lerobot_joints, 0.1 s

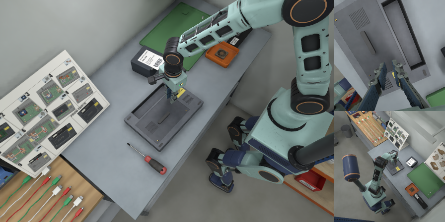R joints -22 25 3 110 -2 43 -50, 447 193 85, 2 2 -100, 97 -25 1, 18. Torso joints 354. Base. Camera 177 574 884, 27 -36 -89, -79 -61 0
{"j1.pos": -21.7, "j2.pos": 25.2, "j3.pos": 3.5, "j4.pos": 110.4, "j5.pos": -1.6, "j6.pos": 43.1, "j7.pos": -49.7, "grip.pos": 13, "t1.pos": 354.3, "forward.pos": 0.0, "left.pos": 0.0, "turn_left.pos": 0.0}

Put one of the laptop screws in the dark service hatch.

{"j1.pos": -16.5, "j2.pos": 24.0, "j3.pos": 1.6, "j4.pos": 112.4, "j5.pos": 0.1, "j6.pos": 41.3, "j7.pos": -50.7, "grip.pos": 13, "t1.pos": 354.3, "forward.pos": 0.0, "left.pos": 0.0, "turn_left.pos": 0.0}
